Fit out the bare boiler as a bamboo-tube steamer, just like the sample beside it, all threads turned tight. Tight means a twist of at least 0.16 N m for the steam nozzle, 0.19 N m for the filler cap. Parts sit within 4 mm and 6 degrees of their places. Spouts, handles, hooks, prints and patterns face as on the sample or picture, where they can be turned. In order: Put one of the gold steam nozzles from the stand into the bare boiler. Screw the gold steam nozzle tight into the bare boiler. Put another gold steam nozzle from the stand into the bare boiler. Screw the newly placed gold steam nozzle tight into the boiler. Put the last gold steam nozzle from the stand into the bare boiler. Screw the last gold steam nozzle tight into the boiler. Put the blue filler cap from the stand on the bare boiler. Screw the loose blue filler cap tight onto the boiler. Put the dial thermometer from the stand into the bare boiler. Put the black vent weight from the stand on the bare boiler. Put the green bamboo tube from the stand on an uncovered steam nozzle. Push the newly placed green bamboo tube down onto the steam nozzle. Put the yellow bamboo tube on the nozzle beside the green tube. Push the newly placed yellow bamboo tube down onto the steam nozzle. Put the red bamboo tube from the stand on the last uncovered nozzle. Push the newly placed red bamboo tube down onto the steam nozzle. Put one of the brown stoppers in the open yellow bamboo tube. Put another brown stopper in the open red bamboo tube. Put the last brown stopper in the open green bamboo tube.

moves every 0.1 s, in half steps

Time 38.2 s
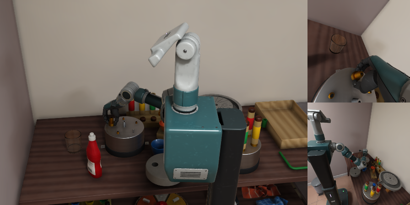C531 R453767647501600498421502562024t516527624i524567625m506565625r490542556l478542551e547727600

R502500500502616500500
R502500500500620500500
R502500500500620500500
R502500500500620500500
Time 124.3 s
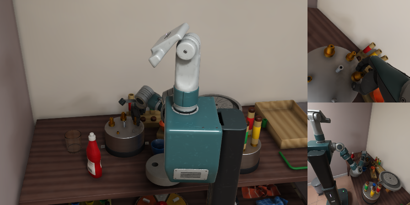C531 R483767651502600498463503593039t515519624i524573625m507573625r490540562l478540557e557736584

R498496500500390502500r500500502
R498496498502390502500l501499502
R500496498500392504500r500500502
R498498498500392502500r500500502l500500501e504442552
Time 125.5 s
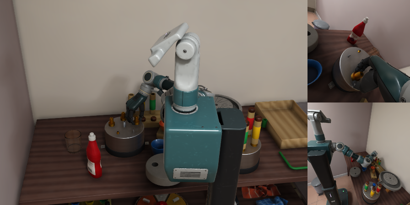C531 R482767651500600498417499444027t515525625i524568625m506566626r490540566l478539559e554711608

Ri500496500m500498500
Rt500505499i499499500m500498499
Rt501514497i499497499m500495498r500500498l501501498
R502500498t502520494i499494498m500492496r500500497
R502502498t502520494i499492497m499491496l501500497
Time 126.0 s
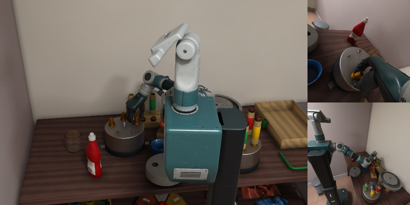C531 R482767651500600498417499444025t515527624i524567625m506566625r490540564l479540558e554711608

Ri499491498m499490496r500500497l500500498
Rr500500497l500500498
Rt501517495r500500497l500500498
Rr500500497l501501498
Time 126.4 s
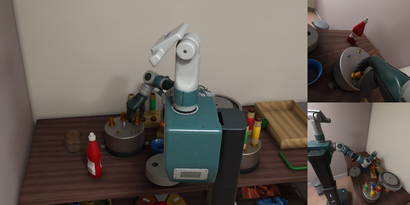C531 R482767651500600498417499444024t515528624i524567625m505565625r490540560l479540555e554711608

hold
R500500498500520500500t502522493i498489497m500488496r500501497l500501498
R500502498500554500500t502523493l500500498
R500502498500586500500
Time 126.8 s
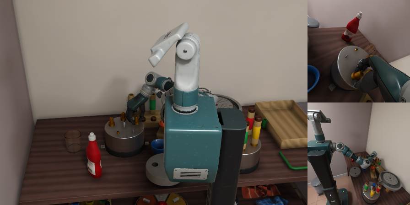C531 R482767651500600498407500464023t515528624i524566625m505564625r491541557l479541552e557713606

R500502498500604500500r499501499l500501498
R500502500500610500500r499501499
R500502500502608500500
R498500500502602500500t506522493i498488496r500501499
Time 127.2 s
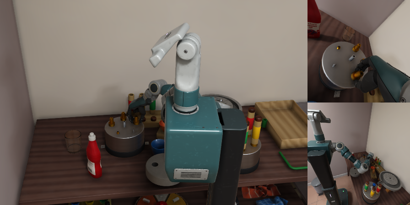C531 R483767651501600498407502536020t511530624i524566625m506563625r490542556l478542551e568718595

R498500498500594500500
R496500498500584502500
R496498498502576500500t511521493
R496498496502560500500
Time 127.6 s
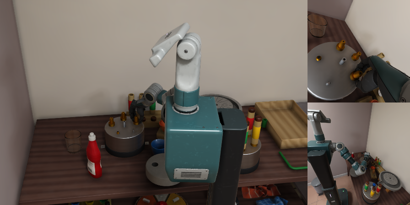C531 R484768652501600498440502580015t509532623i524565625m505558623r490543556l478542551e568726588

R494498494500532500500t513520494i497487496m500497499
R490498494500510500500
hold
Rt514518494m500498499
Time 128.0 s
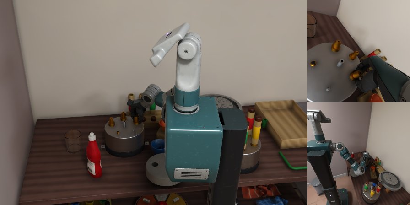C531 R484768652501600498448502585014t509533623i523565625m506558623r490543556l478542551e566729587

R490498496
Rt516519493
R490498494500502502500t516521492i498486496m500497499
R490498494500518502500t517524491i498485495m500496498
R488498493500536500500t517524490i498484494
R486498493500532500500
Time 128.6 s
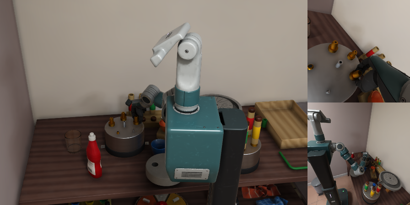C531 R484768652501600498458502591012t509534622i523565625m505555622r490543556l478542551e563731586

Rt518523490i498483494m500499500
Rt510525491i498485496m500493498
Rt510525490
hold
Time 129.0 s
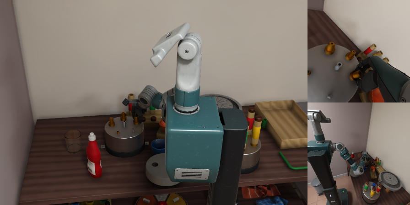C531 R484768652501600499465502594009t506535622i524565625m506553622r490543556l478542551e562732585

Rt511526490i498483495m500493497
hold
Rt512522492i498486496m500495498l500500501
R486498491500500500500t511507498i498495498m500505501r500498502l500500503
